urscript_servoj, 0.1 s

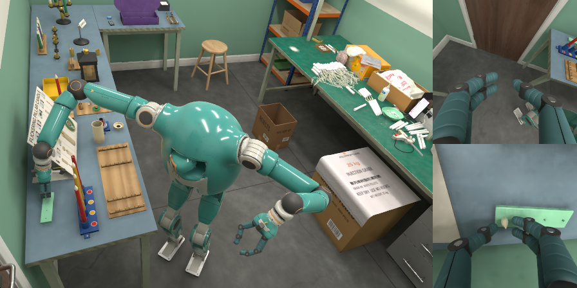R joints 44 102 -56 96 -85 48 143, 417 -555 40, 17 -4 -98, 66 75 9, 23, tips 0 -20 145, 12 20 146, -12 19 147. L joints 1 71 45 132 -82 78 -84, 387 338 277, 53 -44 -73, -51 -85 14, 24, tips 0 21 145, 12 -20 146, -12 -20 146. Torso joints 436. Base. Camera 989 353 1260, -71 -20 -67, -40 91 14
servoj([0.7623, 1.7804, -0.9727, 1.6842, -1.4856, 0.8317, 2.4933]) # right
rq_move(209) # right
set_thumb([0.000, -0.020, 0.145]) # right
set_index([0.012, 0.020, 0.146]) # right
set_middle([-0.012, 0.019, 0.147]) # right
servoj([0.0155, 1.2416, 0.7873, 2.3053, -1.4304, 1.3609, -1.4632]) # left
rq_move(207) # left
set_thumb([0.000, 0.021, 0.145]) # left
set_index([0.012, -0.020, 0.146]) # left
set_middle([-0.012, -0.020, 0.146]) # left
set_torso([0.436])
set_base([0.000, 0.000, 0.0000])

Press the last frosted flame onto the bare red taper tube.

servoj([0.7583, 1.7705, -0.9757, 1.6795, -1.4964, 0.8247, 2.4983]) # right
set_thumb([0.000, -0.021, 0.145]) # right
set_index([0.012, 0.019, 0.146]) # right
